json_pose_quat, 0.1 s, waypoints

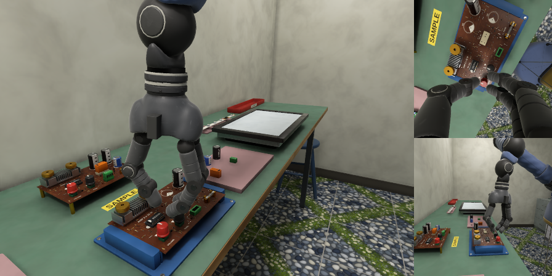R 571 268 92, 7 4 -100, -86 -51 -8, 14, tips 0 -18 174, 15 18 177, -15 18 177. Camera 278 473 311, 66 -69 -31, -73 -69 -1
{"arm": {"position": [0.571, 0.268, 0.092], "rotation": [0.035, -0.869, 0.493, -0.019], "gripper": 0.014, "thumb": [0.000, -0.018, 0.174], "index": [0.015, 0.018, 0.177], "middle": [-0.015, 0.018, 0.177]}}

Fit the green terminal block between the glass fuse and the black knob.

{"arm": {"position": [0.606, 0.161, 0.102], "rotation": [0.186, -0.921, 0.314, -0.135], "gripper": 0.020, "thumb": [0.000, -0.022, 0.176], "index": [0.015, 0.020, 0.178], "middle": [-0.015, 0.020, 0.178]}}
